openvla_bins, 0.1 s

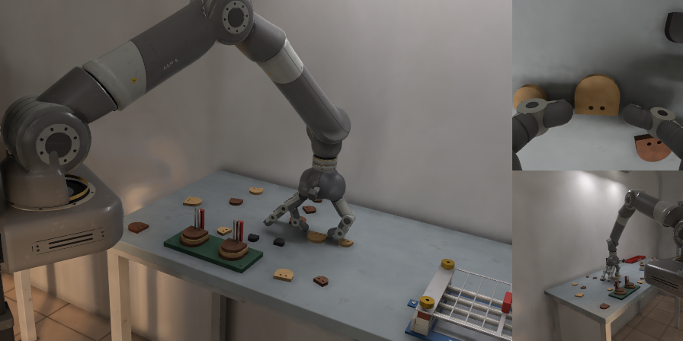R 156 156 1397, -5 94 35, -91 -19 38, 49, tips 0 -37 160, 30 124 157, 0 35 161, -30 125 157. Base. Camera 638, 5 -94 -35

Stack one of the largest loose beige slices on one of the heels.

128 129 128 128 128 128 40 128 128 128 128 128 128 128 128 128 128 128 128 128 128 128
